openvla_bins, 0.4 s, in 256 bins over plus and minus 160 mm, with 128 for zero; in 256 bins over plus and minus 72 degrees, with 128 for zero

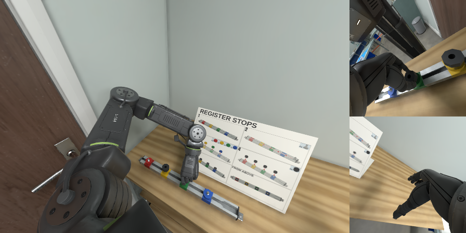R 481 210 109, 0 82 57, 71 -40 58, 81, tips 13 -10 103, 18 89 104, 3 90 105, -11 90 102, -24 88 86. L 44 258 485, 0 82 57, 28 -55 79, 16, tips 12 -18 104, 12 -57 105, 5 -37 53, -9 -36 47, -18 -35 43. Base. Camera 547, 0 -82 -57

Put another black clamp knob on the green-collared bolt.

128 128 128 128 128 128 255 128 128 128 128 128 128 128 128 128 128 128 128 128 128 128 129 128 128 128 129 129 65 127 140 130 127 117 131 128 128 128 128 128 128 128 128 128 128 128 128
